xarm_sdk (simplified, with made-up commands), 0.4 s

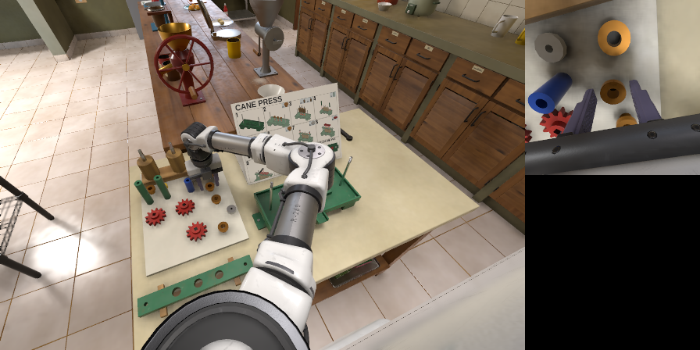R 797 -44 38, 0 0 -100, 1 -100 0, 46. Base. Head -22 49. Camera 243 -29 681, 61 -25 -75, -37 -93 0
arm.set_servo_cartesian([796.8, -43.6, 38.3, -179.8, -0.2, 0.3])
arm.set_gripper_position(356)
base.move(0.0, 0.0, 0.0)
head.move(-22.0, 48.7)

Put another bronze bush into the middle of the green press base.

arm.set_servo_cartesian([796.4, -44.5, 40.2, -179.8, -0.2, 0.3])
arm.set_gripper_position(0)
